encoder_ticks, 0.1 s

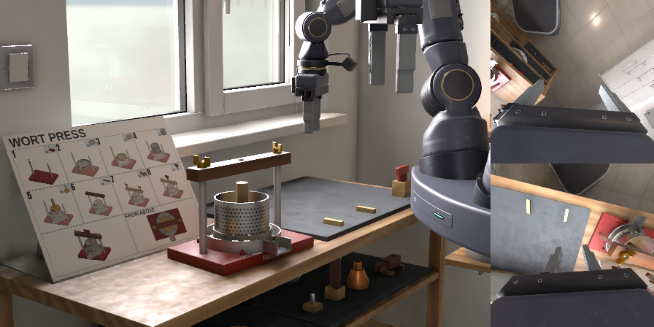R joints 7 5 -3 119 -24 55 33, 347 -300 243, 1 0 -100, 48 88 0, 40. L joints 13 6 -5 79 -18 88 -18, 392 422 406, 0 0 -100, 0 100 0, 110. Torso joints 575. Base. Camera 708 1430 490, -12 -98 -18, -99 12 -1
2123,2100,2017,3399,1777,2677,2419,40,2197,2118,1993,2949,1838,3054,1839,110,575,0,0,2048

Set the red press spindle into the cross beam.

2186,2040,1970,3455,1776,2651,2194,40,2196,2119,1993,2949,1837,3053,1840,110,575,0,0,2048
